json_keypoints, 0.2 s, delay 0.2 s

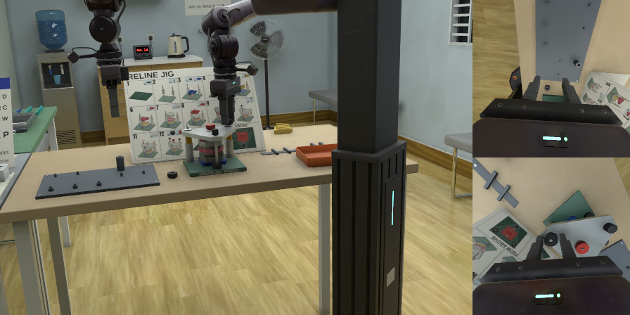R 366 -71 130, 0 0 -100, -27 96 0, 34. L 490 237 196, -1 -1 -100, 79 -62 0, 44. Base. Camera -602 1089 413, 61 -75 -26, -78 -62 -5
{"right": {"points": [365.5, -71.0, 249.7, 372.9, -97.0, 129.7, 358.5, -45.4, 129.6]}, "left": {"points": [490.3, 237.5, 316.0, 514.9, 216.8, 196.0, 464.3, 256.3, 196.0]}, "base": [0.0, 0.0, 0.000]}

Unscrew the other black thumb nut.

{"right": {"points": [365.5, -71.2, 250.1, 370.6, -89.1, 130.1, 360.8, -53.8, 130.0]}, "left": {"points": [490.5, 237.7, 316.0, 515.1, 217.0, 196.0, 464.4, 256.5, 196.0]}, "base": [0.0, -0.1, 0.000]}
